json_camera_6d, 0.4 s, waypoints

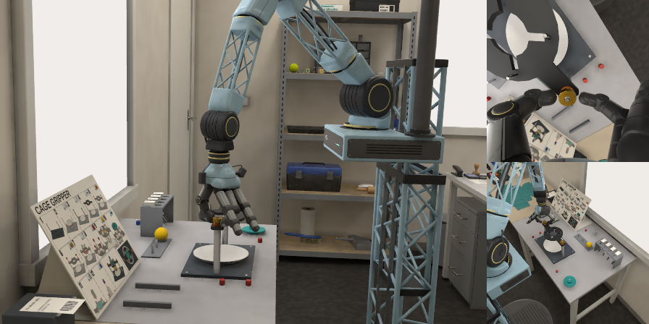R -74 173 1589, -3 99 16, 66 14 -74, 37, tips 0 -31 157, 30 125 157, 0 29 160, -30 125 157. Base. Camera 574, 3 -99 -15
{"arm": {"position": [-0.074, 0.173, 1.589], "rotation": [0.750, -0.082, 0.656, 0.661, 0.142, -0.737], "gripper": 0.037, "thumb": [0.000, -0.031, 0.157], "index": [0.030, 0.125, 0.157], "middle": [0.000, 0.029, 0.160], "ring": [-0.030, 0.125, 0.157]}, "base": [0.000, 0.000, 0.000]}

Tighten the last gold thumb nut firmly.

{"arm": {"position": [-0.074, 0.174, 1.589], "rotation": [0.740, -0.083, 0.667, 0.671, 0.139, -0.728], "gripper": 0.035, "thumb": [0.000, -0.029, 0.157], "index": [0.030, 0.125, 0.157], "middle": [0.000, 0.028, 0.160], "ring": [-0.030, 0.125, 0.157]}, "base": [0.000, 0.000, 0.000]}
